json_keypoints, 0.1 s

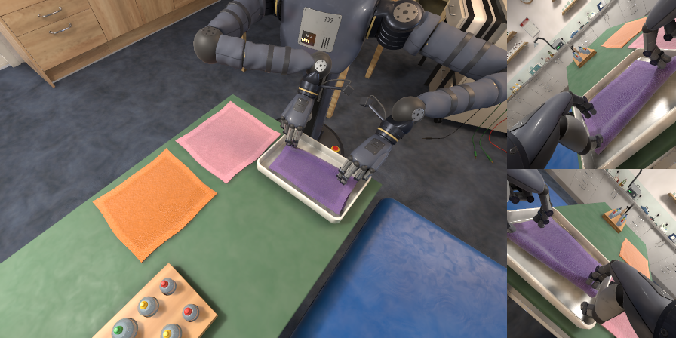R 417 72 51, 1 0 -100, 100 -7 1, 33, tips 15 23 124, 24 71 125, 6 71 125, -10 40 66, -21 39 60. L 479 259 52, 18 -7 -98, -91 36 -19, 39, tips 15 -20 124, 24 -74 126, 6 -74 125, -10 -40 66, -22 -39 60. Base. Camera 959 199 679, -49 -26 -83, -46 89 0
{"right": {"points": [415.1, 72.9, 171.4, 390.3, 74.2, 51.0, 443.4, 70.5, 51.8], "thumb": [14.9, 22.7, 124.1], "index": [23.7, 70.7, 125.2], "middle": [6.2, 71.1, 125.4], "ring": [-9.7, 40.5, 65.8], "little": [-21.0, 38.9, 59.7]}, "left": {"points": [458.1, 267.5, 169.8, 452.3, 269.5, 46.4, 506.0, 248.3, 57.5], "thumb": [14.8, -20.0, 124.4], "index": [23.6, -73.6, 125.7], "middle": [6.3, -73.9, 125.3], "ring": [-10.0, -40.1, 66.4], "little": [-21.5, -39.2, 59.6]}, "base": [0.0, 0.0, 0.000]}

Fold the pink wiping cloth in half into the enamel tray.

{"right": {"points": [416.4, 71.7, 181.7, 388.6, 73.3, 61.2, 447.9, 69.2, 62.1], "thumb": [14.9, 19.3, 124.1], "index": [23.7, 73.8, 125.2], "middle": [6.2, 74.2, 125.4], "little": [-20.7, 38.8, 59.7]}, "left": {"points": [458.4, 266.2, 180.4, 445.6, 271.7, 56.8, 505.5, 248.0, 66.7], "thumb": [14.8, -15.9, 124.4], "index": [23.6, -77.7, 125.7], "middle": [6.3, -77.4, 125.3], "ring": [-10.0, -40.7, 66.4], "little": [-21.3, -39.6, 59.3]}}
